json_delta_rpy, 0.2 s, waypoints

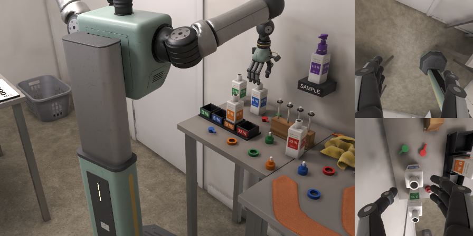R 625 -275 1034, 0 0 -100, -97 26 0, 71, tips 0 -45 144, 23 44 147, 0 43 147, -23 43 147. L 441 427 1158, 0 0 -100, 0 -100 0, 126, tips 0 76 145, 23 -74 147, 0 -74 147, -23 -74 147. Base. Camera -893 -915 1720, 70 52 -48, 58 -81 -3

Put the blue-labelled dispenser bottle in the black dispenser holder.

{"right": {"position": {"x": -0.6, "y": 0.2, "z": -20.8}, "grip": 0.57, "thumb": {"thumb_x": 0.0, "thumb_y": -0.4, "thumb_z": 0.0}, "index": {"index_x": 0.0, "index_y": 0.4, "index_z": 0.0}, "middle": {"middle_x": 0.0, "middle_y": 0.2, "middle_z": 0.0}, "ring": {"ring_x": 0.0, "ring_y": 0.2, "ring_z": 0.0}}, "left": {"position": {"x": 0.4, "y": 0.0, "z": -0.1}}, "base": {"forward": 0.1, "left": 0.1, "turn_left": 0.0}}
